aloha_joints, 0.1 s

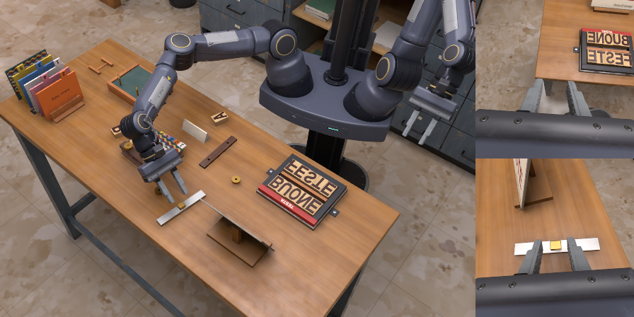R joints 40 69 65 51 142 -67 -68, 676 -255 57, 28 64 -72, 91 -41 -1, 37. L joints 28 -27 4 129 17 40 124, 344 295 217, 62 -17 -76, -27 -96 0, 36. Torso joints 495. Base. Camera 1305 212 1143, -58 -26 -77, -41 91 0
[0.488, -0.465, 0.072, 2.254, 0.302, 0.705, 2.171, 0.32, 0.696, 1.201, 1.137, 0.897, 2.486, -1.174, -1.187, 0.33, 0.495, 0.000, 0.000, 0.000]

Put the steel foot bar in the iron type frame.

[0.488, -0.466, 0.072, 2.254, 0.302, 0.706, 2.171, 0.32, 0.685, 1.226, 1.128, 0.893, 2.473, -1.149, -1.191, 0.31, 0.495, 0.000, 0.000, 0.000]
